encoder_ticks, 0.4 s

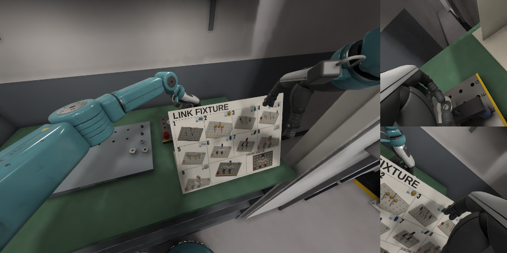R joints 96 51 -49 134 79 -112 72, 405 -208 297, 0 0 -100, 100 0 0, 96, tips 15 -12 123, 21 106 124, 4 106 125. L joints 89 8 -79 47 92 -56 -24, 647 9 96, 0 0 -100, -53 85 0, 8, tips 18 -31 106, 18 -62 108, 6 -45 64. Torso joints 296. Base. Camera 155 2 496, 72 2 -69, 3 -100 0
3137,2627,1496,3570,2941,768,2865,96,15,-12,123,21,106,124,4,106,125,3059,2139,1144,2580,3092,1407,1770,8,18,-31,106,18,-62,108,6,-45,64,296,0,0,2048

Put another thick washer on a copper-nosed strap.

3137,2627,1496,3570,2941,769,2865,96,15,-12,123,21,106,124,4,106,125,3052,2140,1145,2579,3090,1413,1765,0,18,-33,105,18,-57,106,6,-45,64,296,0,0,2048
